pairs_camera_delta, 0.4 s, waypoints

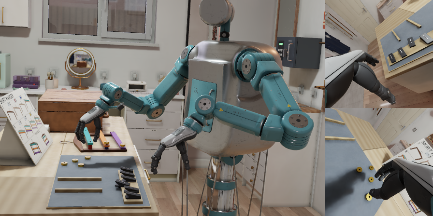R -302 130 1843, -5 98 17, -87 4 -48, 35, tips 15 22 125, 24 72 125, 6 72 125. L 28 190 1420, -5 99 15, 91 -2 41, 96, tips 15 12 123, 21 -106 124, 4 -106 125. Base. Camera 530, 5 -99 -15

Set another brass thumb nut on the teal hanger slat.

R: position x=-17 y=+22 z=-68 rotation rx=-0.5 ry=+0.0 rz=+0.2 thumb thumb_x=+0 thumb_y=+0 thumb_z=-1 index index_x=+0 index_y=-1 index_z=+1 | L: position x=+0 y=+0 z=+0 rotation rx=+0.1 ry=+0.0 rz=+0.0 | base forward=+0 left=+0 turn_left=+0.0
